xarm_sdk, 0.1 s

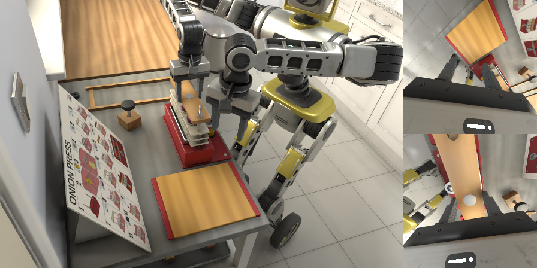R 408 -127 184, 1 5 -100, 92 -40 -1, 56. L 509 123 271, 0 0 -100, 28 -96 0, 57. Base. Camera 990 494 801, -54 -51 -67, -73 68 6
right.set_servo_cartesian([407.9, -127.2, 183.7, -179.7, -2.7, 66.7])
right.set_gripper_position(430)
left.set_servo_cartesian([508.9, 123.4, 271.3, 179.8, 0.2, 16.1])
left.set_gripper_position(444)
base.move(0.0, 0.0, 0.0)

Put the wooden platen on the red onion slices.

right.set_servo_cartesian([408.8, -126.3, 165.7, -180.0, -1.3, 66.7])
right.set_gripper_position(389)
left.set_servo_cartesian([508.8, 123.6, 271.5, 179.8, 0.2, 16.1])
